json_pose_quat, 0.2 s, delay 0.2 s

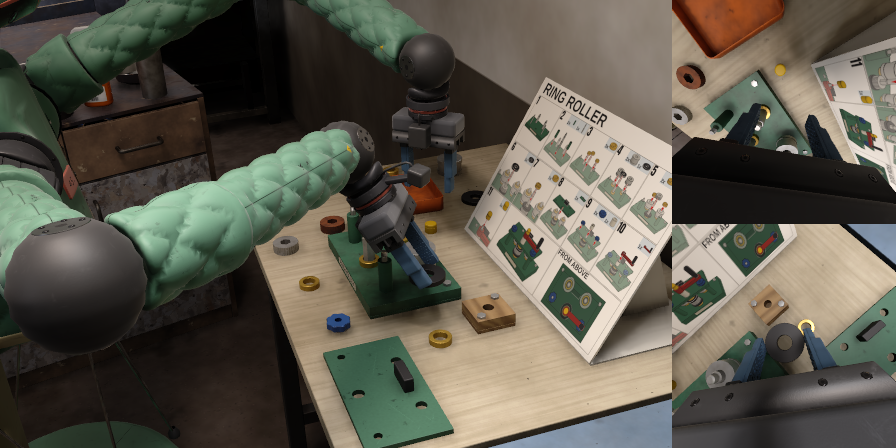R 636 -473 98, 45 -29 -85, -54 -84 1, 53. L 739 -250 122, -1 0 -100, 68 -73 -1, 63. Camera 255 -1399 700, 23 86 -46, 95 -30 -8
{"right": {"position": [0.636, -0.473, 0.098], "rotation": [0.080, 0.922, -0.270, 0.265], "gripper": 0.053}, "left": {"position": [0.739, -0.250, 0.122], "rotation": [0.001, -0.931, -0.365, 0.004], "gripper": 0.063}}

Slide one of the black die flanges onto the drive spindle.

{"right": {"position": [0.621, -0.384, 0.142], "rotation": [0.079, 0.923, -0.270, 0.264], "gripper": 0.043}, "left": {"position": [0.794, -0.160, 0.102], "rotation": [0.002, -0.931, -0.366, 0.004], "gripper": 0.066}}
